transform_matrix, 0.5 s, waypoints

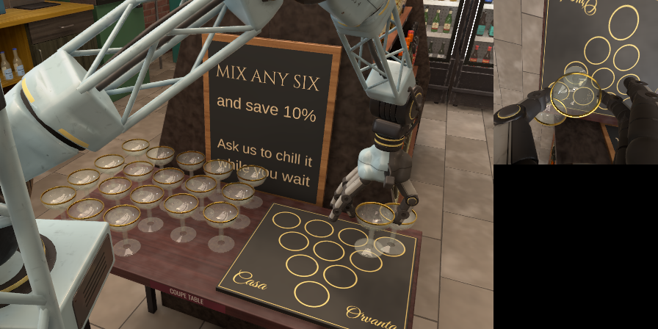R 496 -621 143, 0 -1 -100, 19 98 -1, 79, tips 0 -52 176, 30 94 177, 0 50 178, -30 94 177. Base. Camera -348 -346 721, 88 3 -48, 4 -100 2
matrix: -0.982 0.187 0.003 0.496 0.187 0.982 -0.006 -0.621 -0.004 -0.006 -1.000 0.143; gripper: 0.079; thumb: 0.000 -0.052 0.176; index: 0.030 0.094 0.177; middle: 0.000 0.050 0.178; ring: -0.030 0.094 0.177
base: 0.000 0.000 0.000

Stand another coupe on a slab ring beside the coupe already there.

matrix: -0.982 0.187 0.003 0.492 0.187 0.982 -0.008 -0.622 -0.005 -0.007 -1.000 0.119; gripper: 0.065; thumb: 0.000 -0.041 0.175; middle: 0.000 0.032 0.176
base: 0.001 0.000 -0.001
